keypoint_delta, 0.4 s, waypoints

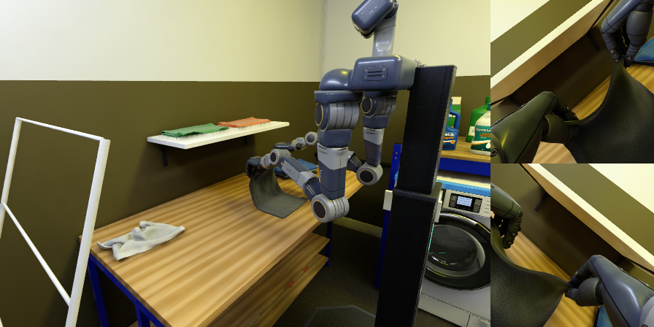R 145 375 1336, -42 88 21, -79 -47 40, 0, tips 14 40 125, 19 53 126, 5 51 125, -13 47 121, -27 49 109. L 35 402 1194, -26 88 38, 51 47 -72, 0, tips 15 -39 125, 21 -53 126, 4 -51 126, -13 -47 122, -27 -49 109. Base. Camera 1354, -1 28 96, 100 3 0

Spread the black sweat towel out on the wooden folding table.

R486532513489494506490492505t504532484i500480492m500492496r500500500l500500500 L483532513498498505494492510t504468484i499518492m501510495r500499500l500500500 B500500500
